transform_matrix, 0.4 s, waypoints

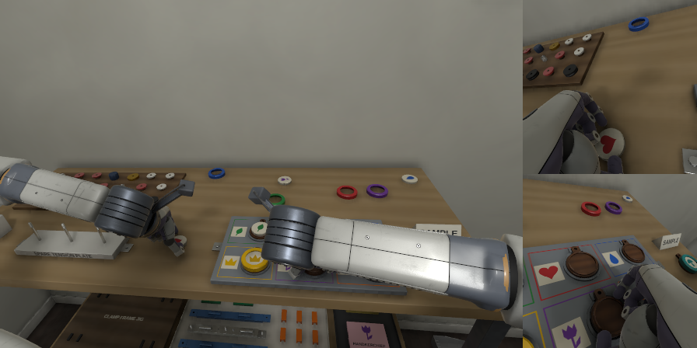R 474 -191 15, 18 21 -96, 76 -65 0, 28, tips 16 18 107, 16 78 108, 7 44 67, -10 42 59, -22 40 53. L 488 115 6, 17 -20 -96, -77 -64 0, 26, tips 16 -19 106, 16 -75 108, 6 -44 74, -10 -40 65, -21 -39 59. Base. Camera 80 -226 458, 82 26 -51, 26 -96 -7
right matrix: 0.624 0.761 0.178 0.474 0.732 -0.649 0.207 -0.191 0.273 0.001 -0.962 0.015; gripper: 0.028; thumb: 0.016 0.018 0.107; index: 0.016 0.078 0.108; middle: 0.007 0.044 0.067; ring: -0.010 0.042 0.059; little: -0.022 0.040 0.053
left matrix: 0.618 -0.768 0.168 0.488 -0.741 -0.640 -0.202 0.115 0.263 0.000 -0.965 0.006; gripper: 0.026; thumb: 0.016 -0.019 0.106; index: 0.016 -0.075 0.108; middle: 0.006 -0.044 0.074; ring: -0.010 -0.040 0.065; little: -0.021 -0.039 0.059
base: 0.000 0.000 0.000

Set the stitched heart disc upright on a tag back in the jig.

right matrix: 0.626 0.760 0.176 0.474 0.731 -0.650 0.205 -0.191 0.270 0.000 -0.963 0.013; gripper: 0.014; thumb: 0.015 0.021 0.105; index: 0.017 0.073 0.107; little: -0.021 0.040 0.053
left matrix: 0.618 -0.768 0.169 0.488 -0.741 -0.640 -0.202 0.115 0.263 0.000 -0.965 0.001; thumb: 0.016 -0.019 0.107; middle: 0.006 -0.044 0.075; ring: -0.010 -0.040 0.066; little: -0.021 -0.039 0.060
